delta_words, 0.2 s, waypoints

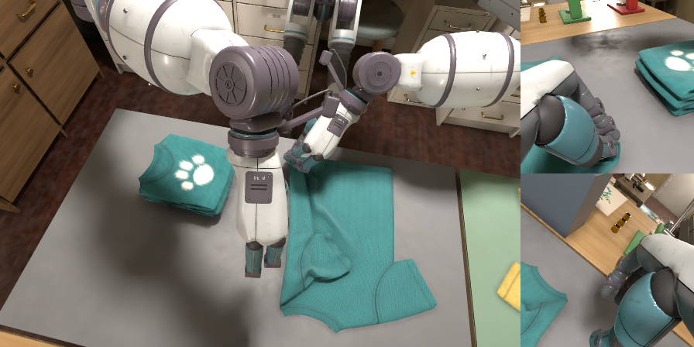R 8 503 172, -1 100 0, -4 0 -100, 46, tips 21 25 153, 30 91 155, 6 91 154. L 79 647 422, -47 88 11, 29 4 96, 0, tips 20 -49 154, 30 -63 155, 4 -60 154. Base. Camera 694, 0 87 50, 100 0 0

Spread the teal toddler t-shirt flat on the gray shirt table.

R tipaway 0 open 1t500500500i500500500m500499500 L right 10 up 1 away 1 tipaway 2 tipleft 10t505464484i498525488m503510494 B500500500
